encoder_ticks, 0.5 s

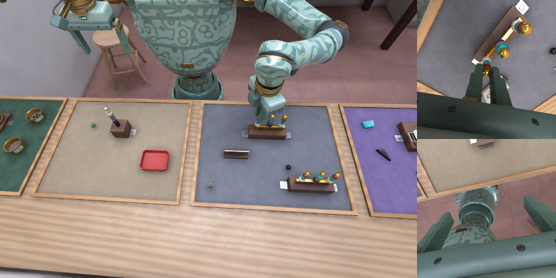R joints 128 46 -85 122 -104 125 -144, 373 -176 259, 0 0 -100, 0 -100 0, 110. L joints 81 51 -59 107 137 -141 -139, 488 275 114, -1 1 -100, 91 42 -1, 12. Torso joints 265. Base. Camera 881 168 657, -49 -7 -87, -6 100 -5
3504,2574,1082,3436,863,3469,405,110,2975,2629,1379,3262,3609,449,462,12,265,0,0,2048

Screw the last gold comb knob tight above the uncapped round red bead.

3504,2574,1082,3436,863,3469,405,110,2976,2631,1376,3263,3607,455,475,22,265,0,0,2048
